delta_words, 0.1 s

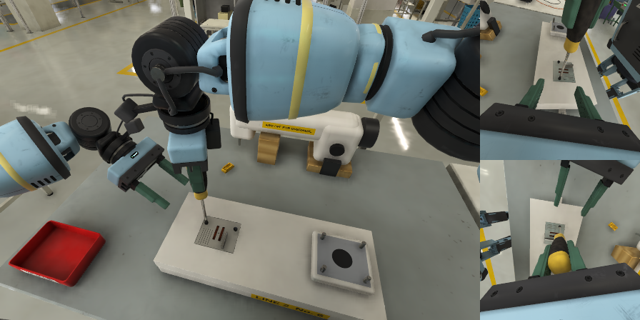R -75 304 265, -1 100 1, -13 -1 99, 29. L -144 391 300, 77 53 -36, -42 -1 -91, 60. Base. Head 6 45. Camera 528, 0 70 71, 100 0 0

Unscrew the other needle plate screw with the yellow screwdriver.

R down 2 away 1 ccw 29 close 29 L right 0
